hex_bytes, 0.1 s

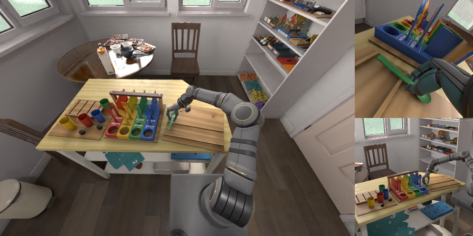R -30 620 486, -4 97 -25, -98 2 22, 10, tips 12 28 105, 17 50 106, 4 51 105. Base. Head 0 52. Camera 644, 0 78 62, 100 0 0

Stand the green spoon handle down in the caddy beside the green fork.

800800800800800800FFF800800800800800800800800800800800800800800
